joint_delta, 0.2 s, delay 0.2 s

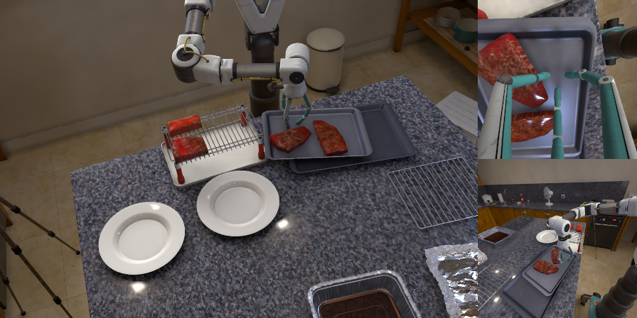R joints 75 22 -86 97 -103 94 114, 428 20 39, -4 -5 -100, -78 63 0, 34, tips 0 -23 199, 21 12 200, -18 12 199. Torso joints 453. Base. Camera 1710 -300 1258, -68 6 -73, 16 98 -7

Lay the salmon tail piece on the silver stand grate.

R499469501459492483468504t500498501i500500500m496501501 B500500500
